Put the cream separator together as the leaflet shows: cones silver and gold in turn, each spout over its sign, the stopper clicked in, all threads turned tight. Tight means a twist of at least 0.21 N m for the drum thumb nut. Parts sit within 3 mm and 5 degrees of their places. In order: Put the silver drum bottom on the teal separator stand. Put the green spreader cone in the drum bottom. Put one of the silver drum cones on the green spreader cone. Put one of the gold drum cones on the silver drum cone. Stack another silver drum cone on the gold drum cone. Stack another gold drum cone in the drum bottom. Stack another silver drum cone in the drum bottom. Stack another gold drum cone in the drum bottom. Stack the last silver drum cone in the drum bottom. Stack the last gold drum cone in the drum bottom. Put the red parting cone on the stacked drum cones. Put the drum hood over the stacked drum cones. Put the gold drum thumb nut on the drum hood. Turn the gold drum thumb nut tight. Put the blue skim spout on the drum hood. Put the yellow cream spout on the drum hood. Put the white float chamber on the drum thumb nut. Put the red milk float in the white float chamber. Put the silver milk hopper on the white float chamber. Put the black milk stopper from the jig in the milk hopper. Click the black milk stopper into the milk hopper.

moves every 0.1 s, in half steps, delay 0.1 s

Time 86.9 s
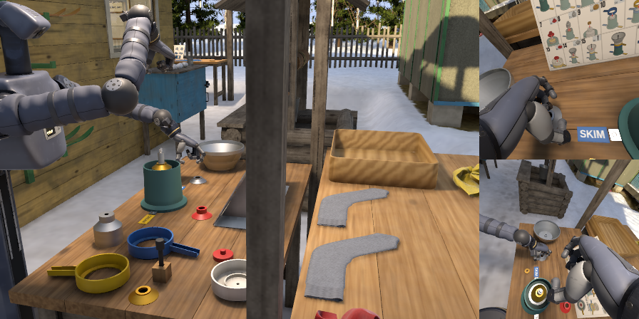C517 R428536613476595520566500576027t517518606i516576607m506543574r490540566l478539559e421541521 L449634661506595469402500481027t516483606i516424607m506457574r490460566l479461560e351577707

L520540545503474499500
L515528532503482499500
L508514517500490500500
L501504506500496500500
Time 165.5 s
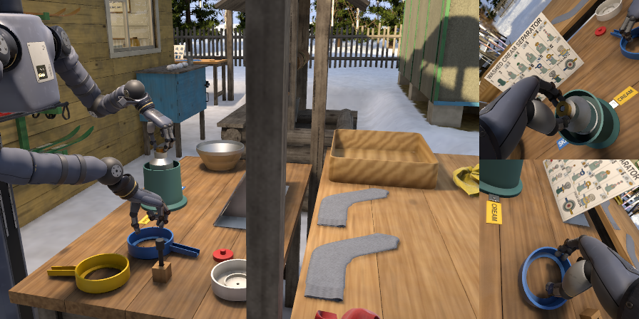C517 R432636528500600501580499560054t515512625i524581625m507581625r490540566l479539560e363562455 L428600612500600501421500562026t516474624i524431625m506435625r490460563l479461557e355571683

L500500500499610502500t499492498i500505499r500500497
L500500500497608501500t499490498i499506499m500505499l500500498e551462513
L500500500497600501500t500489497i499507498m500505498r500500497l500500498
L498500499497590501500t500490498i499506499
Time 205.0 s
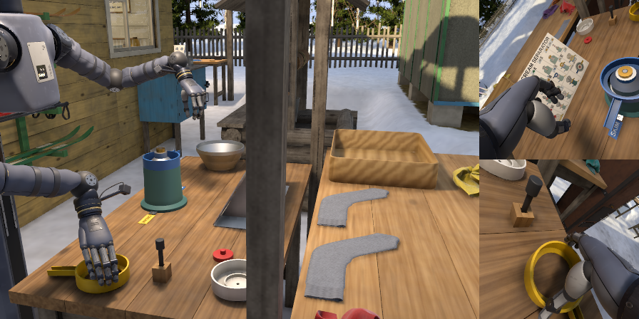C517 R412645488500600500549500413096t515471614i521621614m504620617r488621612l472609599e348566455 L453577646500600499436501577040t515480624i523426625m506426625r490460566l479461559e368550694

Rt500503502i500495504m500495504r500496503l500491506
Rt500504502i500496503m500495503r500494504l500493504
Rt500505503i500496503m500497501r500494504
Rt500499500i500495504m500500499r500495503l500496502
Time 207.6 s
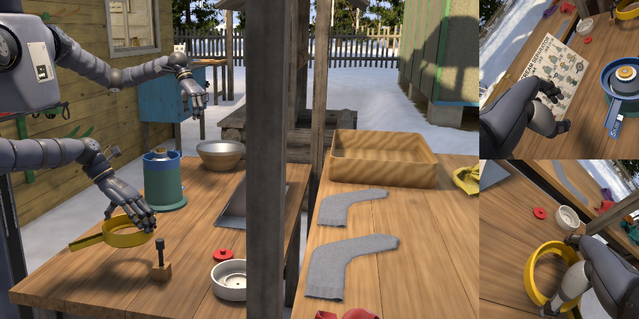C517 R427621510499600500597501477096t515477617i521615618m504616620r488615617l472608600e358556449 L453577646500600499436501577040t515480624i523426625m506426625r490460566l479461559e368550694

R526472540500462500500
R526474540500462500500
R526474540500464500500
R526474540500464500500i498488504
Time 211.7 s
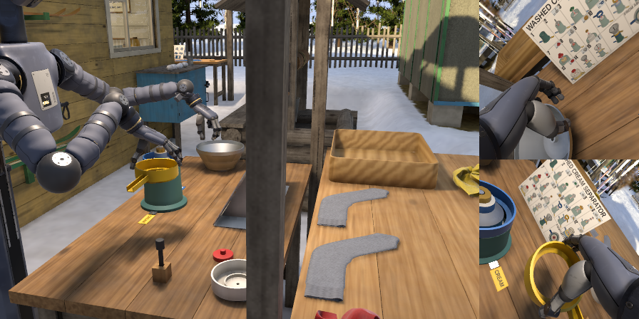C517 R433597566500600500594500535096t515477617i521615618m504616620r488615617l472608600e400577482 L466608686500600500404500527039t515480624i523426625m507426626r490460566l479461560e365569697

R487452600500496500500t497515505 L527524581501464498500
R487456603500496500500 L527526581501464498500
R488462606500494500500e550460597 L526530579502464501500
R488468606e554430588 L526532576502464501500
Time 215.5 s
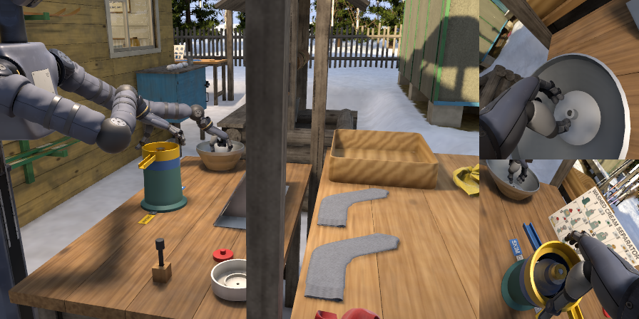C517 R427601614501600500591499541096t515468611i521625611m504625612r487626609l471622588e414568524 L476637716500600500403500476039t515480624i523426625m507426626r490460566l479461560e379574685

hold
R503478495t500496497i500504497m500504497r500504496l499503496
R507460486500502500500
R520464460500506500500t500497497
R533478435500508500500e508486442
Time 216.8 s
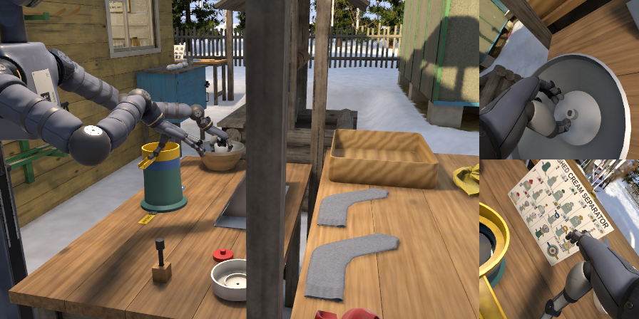C517 R451602567500600500597500523096t516465607i521629608m504629609r487630605l470623586e409565485 L476637717500600500403500476039t515480624i523426625m507426626r490460566l479461560e379574685

R549530407500512500500
R549532407500512500500
R547532406500512500500e469492447
R547532406500512500500e471490451
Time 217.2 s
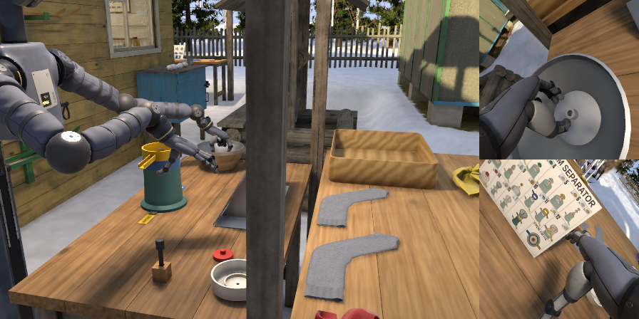C517 R461608550500600500599500516096t516465607i521629608m504629609r487630605l470623586e402565472 L476637717500600500403500476039t515480624i523426625m507426626r490460566l479461560e379574685

R547534406500512500500e471494458
R547536406500512500500e473496465
R549534407498512499500
R548534409498510499500
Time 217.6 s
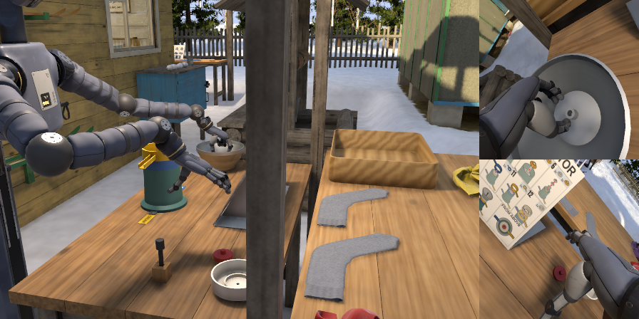C517 R471616530499600500600501507096t516465607i521629608m504629609r487630605l470623586e396563465 L476637717500600500403500476039t515480624i523426625m507426626r490460566l479461560e379575685

R548534409501510498500
R547536406501512498500
R546536408500512500500
R548536409500512500500e498498499
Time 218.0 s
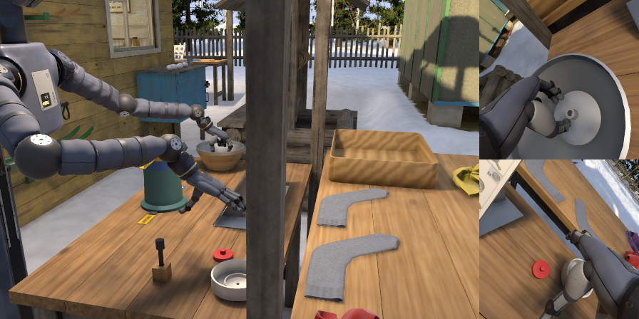C517 R483624507499600500600501498096t516465607i521629608m504629609r487630605l470623586e393564462 L476637717500600500403500476039t515480624i523426625m507426626r490460566l479461560e379575685

R548536409498512499500e505496503
R548536409498512499500
R546536412501512498500
R541532419501510498500
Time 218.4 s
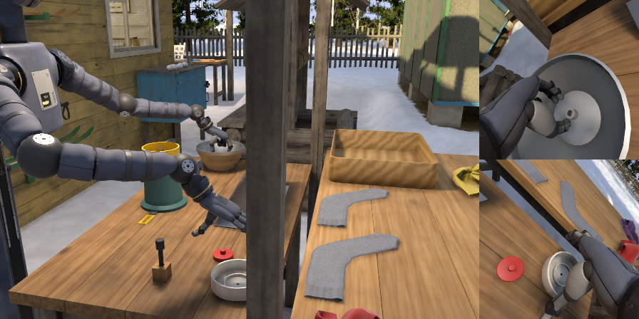C517 R493632488499600501599501489096t516465607i521629608m504629609r487630605l470623586e395564464 L476637716500600500403500476039t515480624i523426625m507426626r490460566l479461560e379574685

R531526437498508499500
R523516455498506499500
R512508479
hold
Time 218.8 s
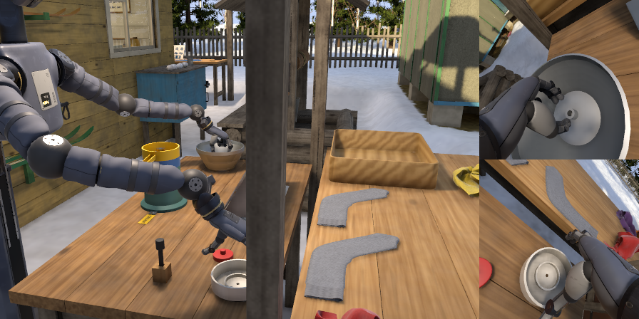C517 R497636480499600500599501486096t516465607i521629608m504629609r487630605l470623586e398565468 L476637717500600500403500476039t515480624i523426625m507426626r490460566l479461560e379574685

hold
R500500500
hold
hold
R499522502
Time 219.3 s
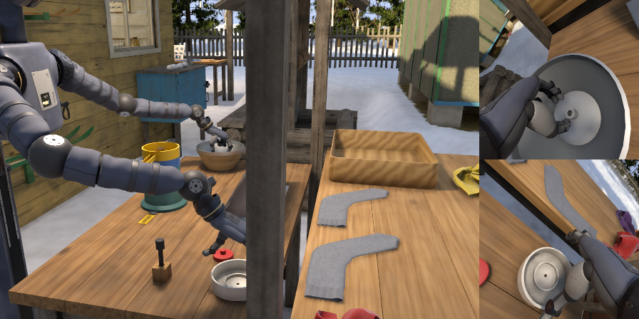C517 R498636480500600500599500486096t516465607i521629608m504629609r487630605l470623586e398565468 L476637717500600500403500476039t515480624i523426625m507426626r490460566l479461560e379574685

R498542503
R496548502
R500540500
R498524499
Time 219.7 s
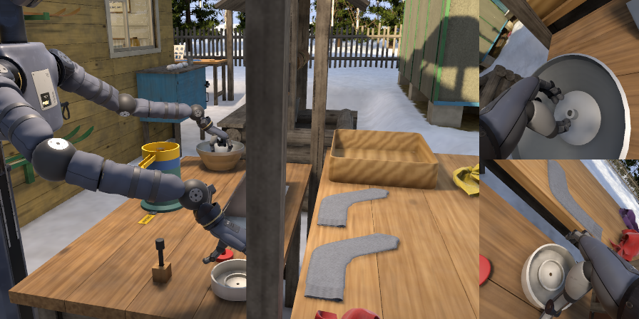C517 R497644480500600500599500486096t516465607i521629608m504629609r487630605l470623586e398569472 L476637717500600500403500476039t515480624i523426625m507426626r490460566l479461560e379574685

hold
R500500500
Rt500503504i500495504m500496504r500497503l501495505
Rt500505505i500494505m500495504r500496504l502495506
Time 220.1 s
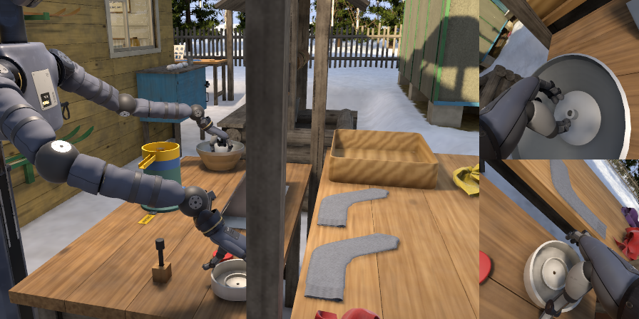C517 R497646480500600500599500486096t515465607i521629608m504629609r487629605l470622587e399570472 L476637717500600500403500476039t515480624i523426625m507426626r490460566l479461560e379574685

Rm500495504r500496504l501495505
Rt500504503i500495504m500495504r500495504l500495505
Rt500503502i500495504m500495504r500495504
Rt500503502i500494504m500495504r500495504l500496504
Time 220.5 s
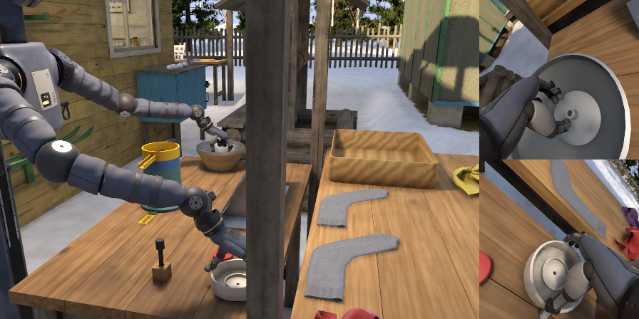C517 R497646480500600500599500486096t516470613i521621615m504622616r487623611l472614596e399569472 L476637717500600500403500476039t515480624i523426625m507426626r490460566l479461560e379574685

Rt500503502i500494504m500495504r500495504l500495504
Rt499503502i500498501m500495504r500495504
Rt499498499i500499500m500494504r500494504l500493505
Rt500501500i500498501m500499500r500493504l500498502
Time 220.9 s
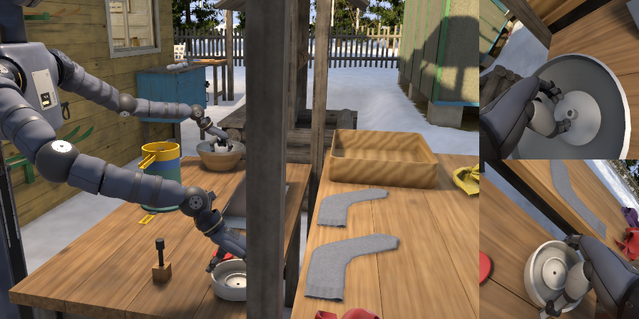C517 R497645480500600500599500486096t515472615i521618617m504617620r488617616l472608600e399569472 L476637717500600500403500476039t515480624i523426625m507426626r490460566l479461560e379574685

Rt500509504i500493503m500497500l500501499
Rt501519508i500489505m500496500
Rt500523508i500487505m500493501r500496501
Ri499486505m500492502r500494502
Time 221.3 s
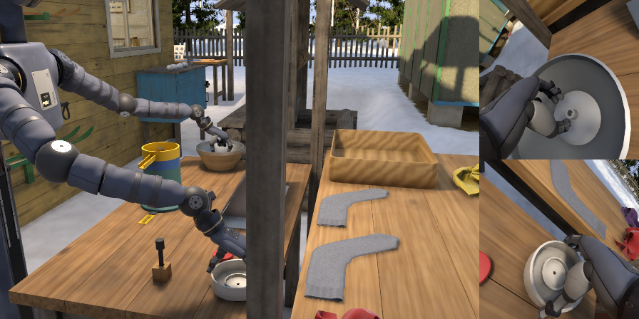C517 R497645480500600500599500486096t517476617i521617617m504617619r487614618l472606601e399569472 L476637717500600500403500476039t515480624i523426625m507426626r490460566l479461560e379574685

Rt497519506i499484506m500491502
Rt496518506m500490502r501494502
Rt496517505i500484506
R499498502
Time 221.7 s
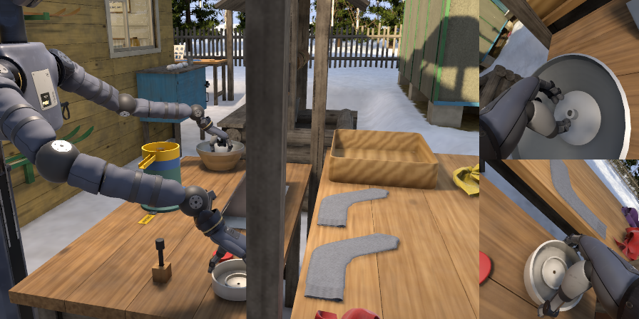C517 R497645480499600500599501486096t517477617i521617617m504617619r487614618l472606601e399569472 L476637717500600500403500476039t515480624i523426625m507426626r490460566l479461560e379574685

R495480507501498498500
R491458516501494498500
R480440540498490499500t496517505e481474460
R467434562498486499500e479472459
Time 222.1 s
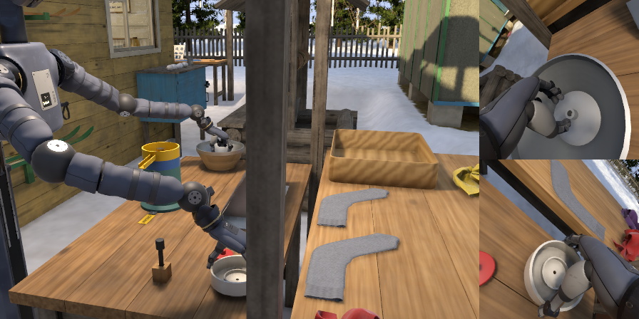C517 R495638485500600500599500490096t517477617i521617617m504617619r487614618l472606601e396566467 L476637716500600500403500476039t515480624i523426625m507426626r490460566l479461560e379574685

R460436577500482500500e481476465
R457438580502482501500t495516505
R456442581502482501500
R457442584500480500500
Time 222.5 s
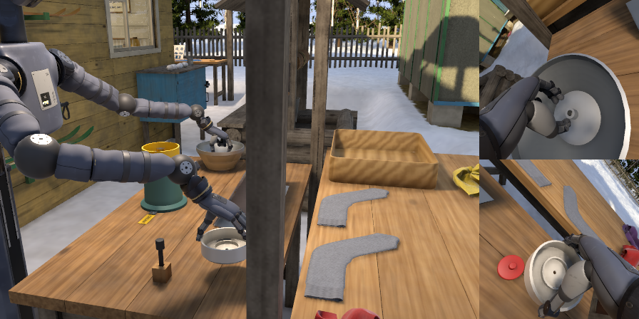C517 R487626499501600500600499501096t516477617i521617618m504617619r487614618l472606601e392562460 L476637717500600500403500476039t515480624i523426625m507426626r490460566l479461560e379574685

R456442586499480502500
R456444586501482503500
R456446586502482501500e511486502
R456448586500482500500e515484506
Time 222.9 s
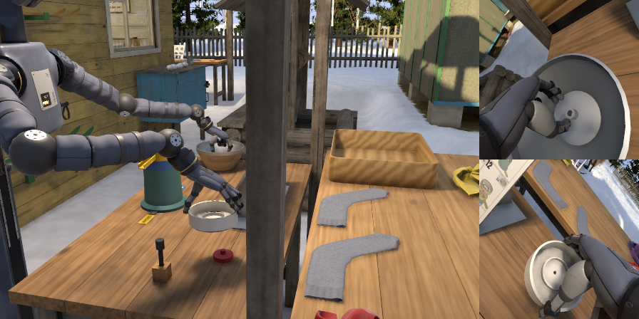C517 R476613520500600500599500517096t515477617i521617618m504617619r487614618l472606601e393560460 L476637717500600500403500476039t515480624i523426625m507426626r490460566l479461560e379574685

R456448586500482500500
R456450586502482501500t496515505i500484506r502493502
R454450585502482501500
R453452586500480500500
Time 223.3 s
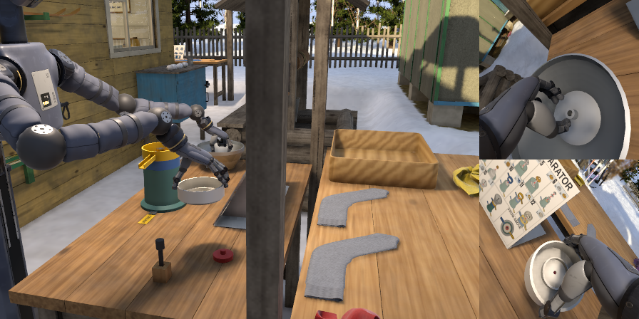C517 R466602538501600500595499530096t515476617i522616618m504617619r488614618l472607601e398558463 L476637717500600500403500476039t515480624i523426625m507426626r490460566l479461560e379574685

R454452588500480500500
R454454588499482502500
R453456589499482502500t497515504i499485505r501494502e539486546
R452458591500482500500e539484549
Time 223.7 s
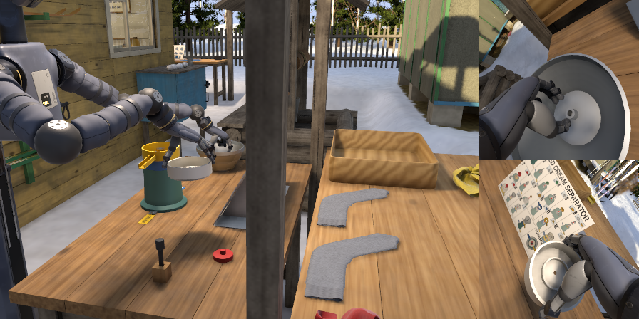C517 R456592557500600499590500543096t515476617i522616618m504617619r488614617l472607601e405556472 L476637717500600501403500476039t515480624i523426625m507426626r490460566l479461560e379574685

R453458589500482500500
R452460591502482501500
R452462591502482501500t497513504m501490503r501493503
R451466593500482500500
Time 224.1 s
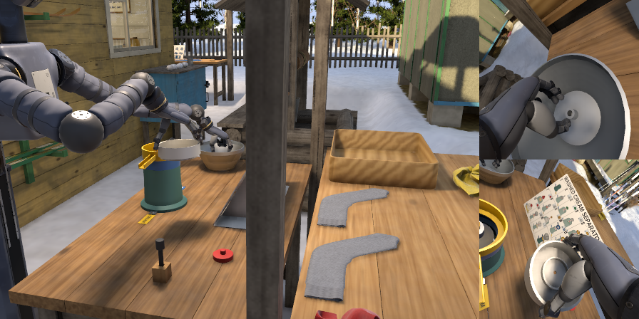C517 R447584575500600500585500553096t515477617i521617618m504617619r488614617l472607601e413554485 L476637717500600500403500476039t515480624i523426625m507426626r490460566l479461560e379574685

R451470593500482500500
R450476594500480500500t497512504i499484506r501491503
R450486594500480500500e521488582
R451498593500482500500e515492583
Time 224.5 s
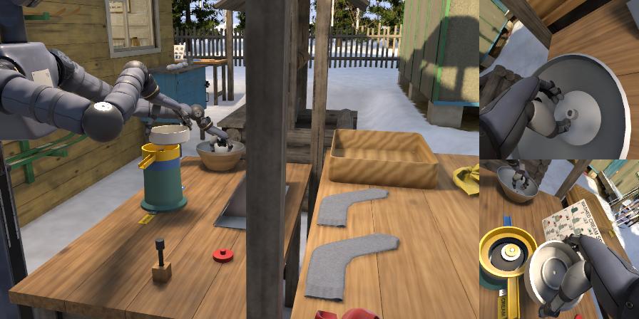C517 R436579595501600500576500565096t516476617i521617618m505617620r488614618l472607600e419552503 L476637717500600501403500476039t515480624i523426625m507426626r490460566l479461560e379574685

R457518584503484499500e507504571
R464538570503484499500e499518555
R479546541500488500500
R489542516500492500500
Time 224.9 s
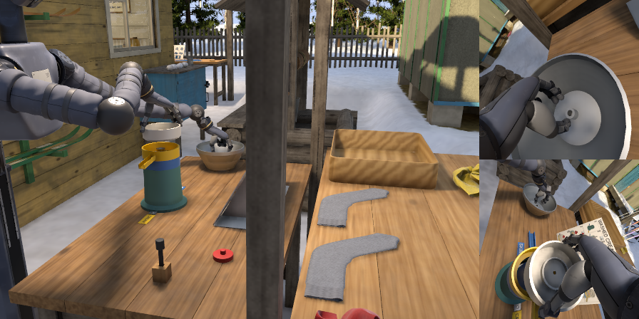C517 R427584612501600500567500574096t516476617i521616618m505617620r488614618l472607600e419554515 L476637717500600500403500476039t515480624i523426625m507426626r490460566l479461560e379574685

R496526502
hold
hold
R500498500
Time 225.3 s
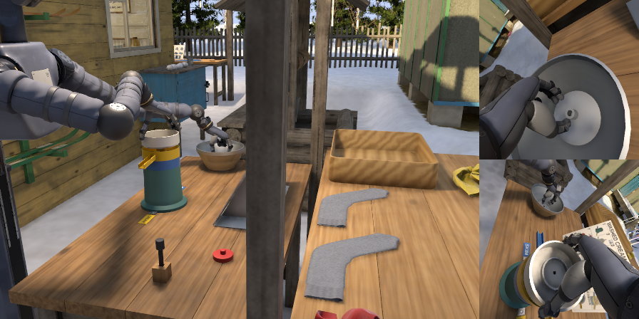C517 R427589613501600500566500575096t516476617i521616618m505617620r488614618l472607600e419556515 L476637717500600500403500476039t515480624i523426625m507426626r490460566l479461560e379574685

hold
R500500500503500502500
R497502501504498505500
R497508501
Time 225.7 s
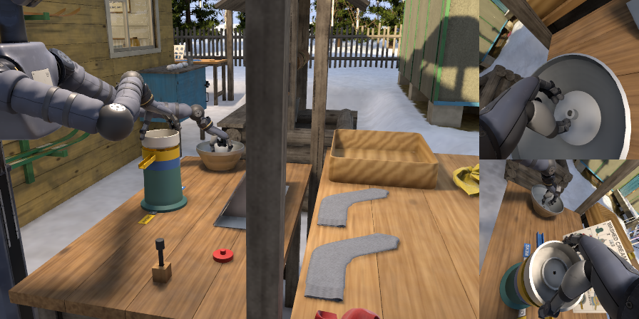C517 R426589613498600502565500576096t516476617i521616618m505617620r488614618l472608600e418557514 L476637717500600500403500476039t515480624i523426625m507426626r490460566l479461560e379574685

R500510500
R500512500
R498512499
R498510499
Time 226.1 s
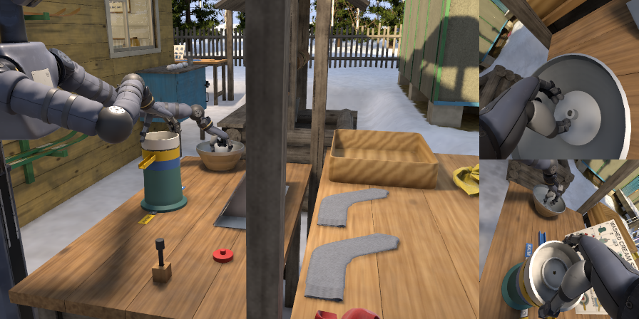C517 R426592613498600502565500576096t516476617i521616618m505617620r488614618l472608600e418559514 L476637717500600500403500476039t515480624i523426625m507426626r490460566l479461560e379574685

R500506500
R500504500
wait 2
Rt496512503i499483505m500490502r501491503l500501499
Rt501509504i499488505m500492502r501493502
Rt499503502i500496502m500497501r500498501l500501500
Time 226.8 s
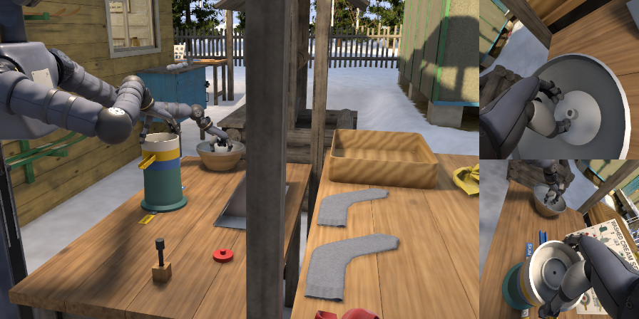C517 R426592613498600502565500576096t517476617i521616618m504617620r488614618l472606601e418559514 L476637717500600500403500476039t515480624i523426625m507426626r490460566l479461560e379574685

Rt499499500i500501500m500501500r500501499
Rt499499498i500502498m500503498r500503498l500504497
Rt504498498i500503497m500504497r500504497l500504497
Rt500496497i500504497m500504497r500504497l500505496
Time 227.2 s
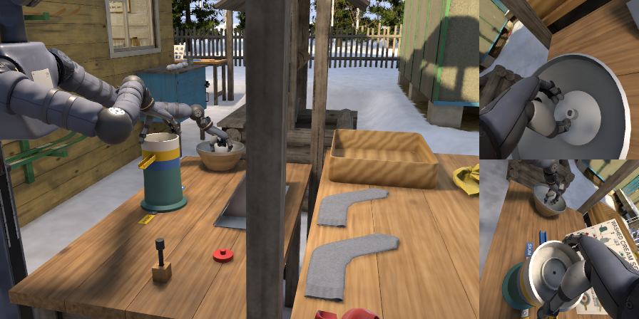C517 R426592613498600501565500576096t517473616i522619617m504619619r488616617l472609599e418559514 L476637717500600500403500476039t515480624i523426625m507426626r490460566l479461560e379574685

Rt496494495i500507494m500507494r500509493l500509492
Rt496496496i500505496m500505496r500508494l499511490
Rm500503497
hold
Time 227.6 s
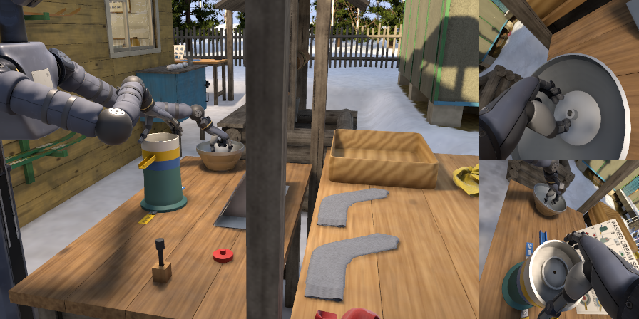C517 R426593613498600501565500576096t515467611i522625611m504626613r487625610l471621588e418559514 L476637717500600500403500476039t515480624i523426625m507426626r490460566l479461560e379574685

Rl500501499
Rt500501501
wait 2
R500480500
R502464497
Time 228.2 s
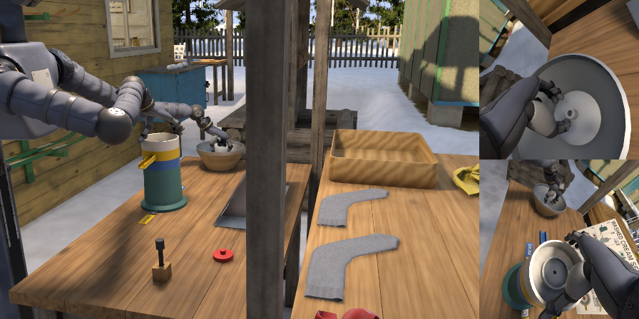C517 R426591613498600502565500576096t515469611i522625611m504626613r487625609l470622587e418558514 L476637717500600500403500476039t515480624i523426625m507426626r490460566l479461560e379574685

R509458484
R515464471
R525476457
R532490447
